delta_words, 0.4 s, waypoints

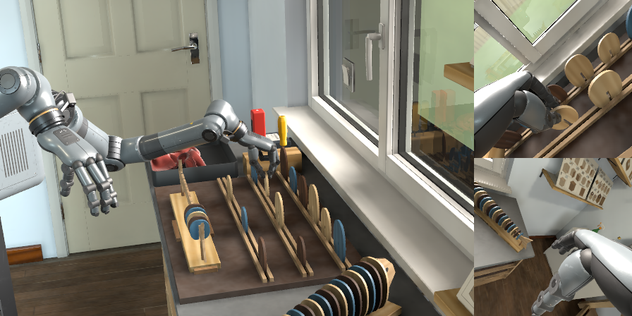R -303 519 1253, 0 100 0, 79 0 -61, 96, tips 17 -13 122, 29 106 123, 6 107 125, -18 107 121. L 43 783 1998, 12 99 2, -99 12 -6, 0, tips 16 -38 123, 24 -54 125, 6 -53 124, -13 -40 64. Base. Camera 1727, -2 34 94, 100 5 0

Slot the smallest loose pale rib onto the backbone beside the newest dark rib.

R left 1 near 1 L left 54 up 60 near 44 cw 23t506464481i498521490m500516490r500500496 B500500500
